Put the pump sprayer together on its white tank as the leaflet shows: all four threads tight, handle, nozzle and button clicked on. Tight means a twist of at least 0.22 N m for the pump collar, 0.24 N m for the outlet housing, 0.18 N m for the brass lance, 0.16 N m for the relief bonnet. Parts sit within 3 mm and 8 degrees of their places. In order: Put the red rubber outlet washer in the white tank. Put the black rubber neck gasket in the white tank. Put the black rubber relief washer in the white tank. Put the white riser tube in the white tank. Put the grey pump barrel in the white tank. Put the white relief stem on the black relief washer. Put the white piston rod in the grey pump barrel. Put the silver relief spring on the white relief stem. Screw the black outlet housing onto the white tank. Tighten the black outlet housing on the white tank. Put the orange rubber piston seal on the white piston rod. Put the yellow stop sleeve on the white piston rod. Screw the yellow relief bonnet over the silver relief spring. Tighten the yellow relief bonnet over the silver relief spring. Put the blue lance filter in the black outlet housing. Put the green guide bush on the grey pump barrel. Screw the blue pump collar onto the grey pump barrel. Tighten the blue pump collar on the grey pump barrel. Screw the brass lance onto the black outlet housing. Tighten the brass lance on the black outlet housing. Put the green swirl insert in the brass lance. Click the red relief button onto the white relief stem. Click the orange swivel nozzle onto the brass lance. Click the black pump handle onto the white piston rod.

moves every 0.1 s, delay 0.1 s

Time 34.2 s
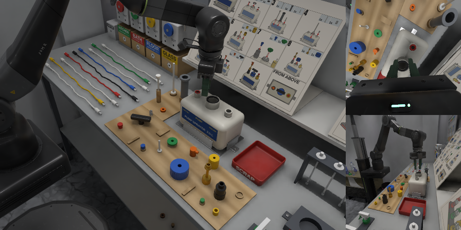C540 R523644450500600500527500596028e443541431

R458503538
R458504537500500500504
R459504537
R459504538500500500505
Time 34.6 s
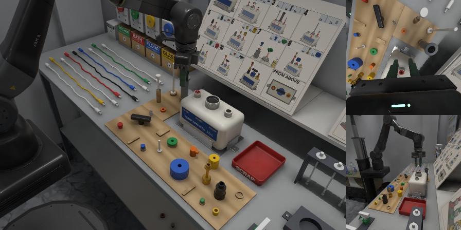C540 R507646464500600500527500596028e435537436

R459503537
R460504536
R466503530
R474502523
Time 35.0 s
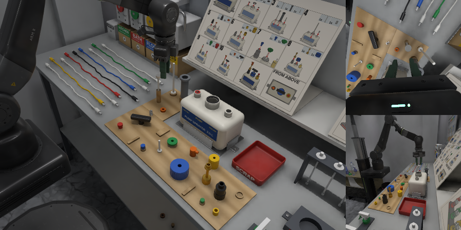C540 R491647480500600499527500596033e426535443

R485501512
hold
hold
hold
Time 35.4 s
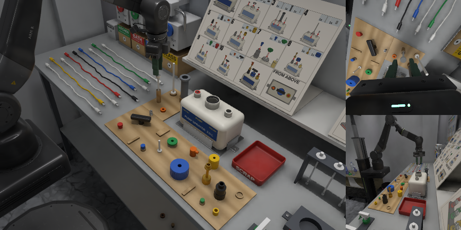C540 R486648485500600500527500596033e422534445

hold
hold
hold
hold
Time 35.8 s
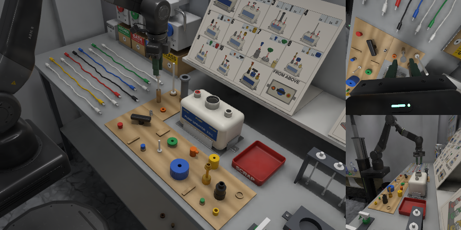C540 R486648485500600500527500596033e423534445

hold
R500499499
hold
hold
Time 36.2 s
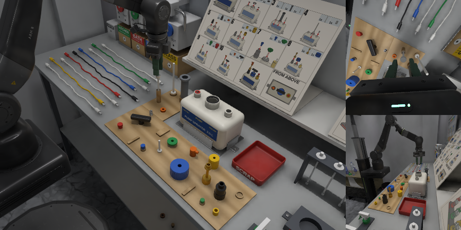C540 R486648485500600500527500596033e423534445

hold
R499506499
R500513499
R500513499
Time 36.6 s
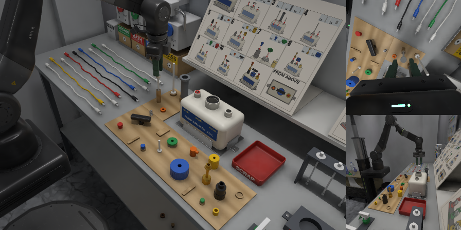C540 R486650485500600500527500596033e423534445

R499507500
R498503499
R499501499
hold
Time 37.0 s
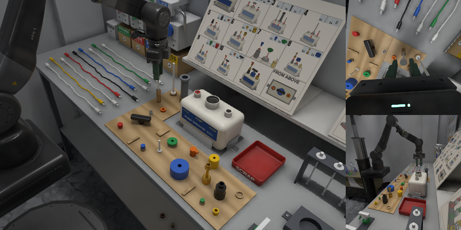C540 R486653485500600500527500596033e424536447

R500499500500500500493
hold
hold
hold
